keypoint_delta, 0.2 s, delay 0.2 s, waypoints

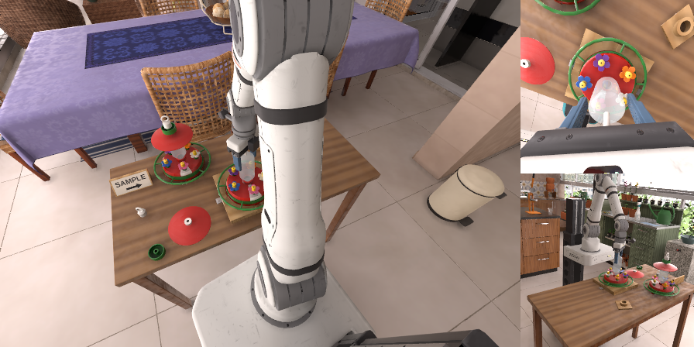R -47 562 497, -1 100 1, 60 0 80, 68. Base. Head -31 52. Camera 740, 0 79 62, 100 0 0

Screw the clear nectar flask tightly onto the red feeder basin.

R500500500568501483434500516 B501500500 E501500
